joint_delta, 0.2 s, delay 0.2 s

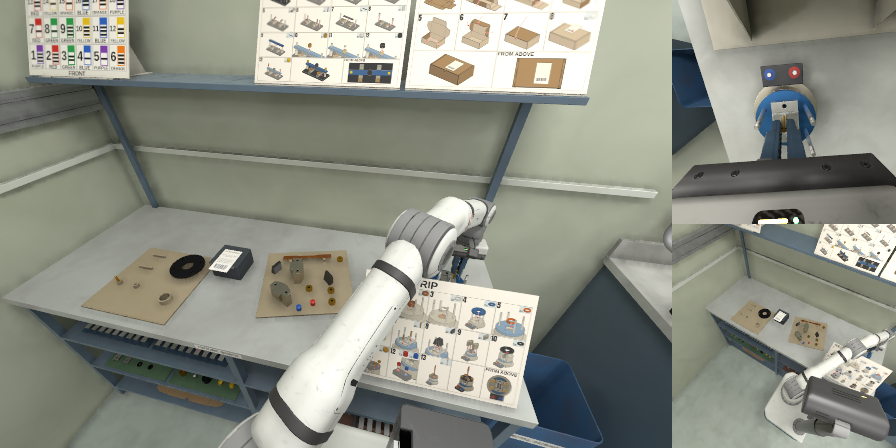R joints 121 56 56 0 68 -31, -306 -609 163, 0 0 -100, 100 0 0, 7. Torso joints 592. Base. Head -77 36. Camera -58 64 780, 18 -79 -59, -98 -22 0

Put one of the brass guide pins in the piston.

R499524515500460501494 B500500500
